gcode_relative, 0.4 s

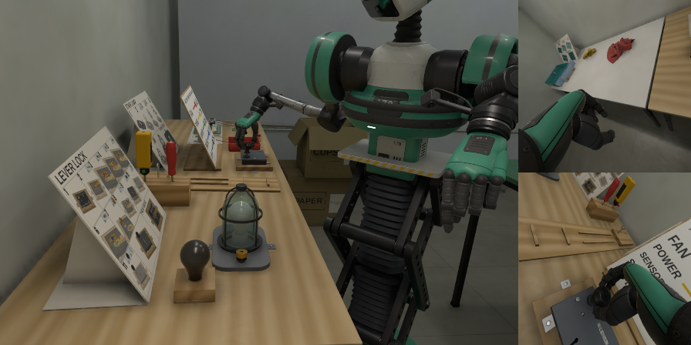R -120 -634 95, -2 -2 -100, 98 -20 -1, 36, tips 15 19 124, 24 69 125, 7 70 125, -10 43 56, -22 41 51. L 459 258 240, 0 0 -100, -100 0 0, 15, tips 15 -26 125, 15 -68 126, 6 -43 74, -10 -40 66, -21 -39 59. Base. Camera 1096 363 488, -76 -58 -31, -62 79 4

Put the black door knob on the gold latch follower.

T1 G91 G1 X0.1 Y-0.2 Z-7.3 A0.0 B0.0 C0.0 S21.2
T2 G91 G1 X0.0 Y0.0 Z0.0 A0.0 B0.0 C0.0 S15.4
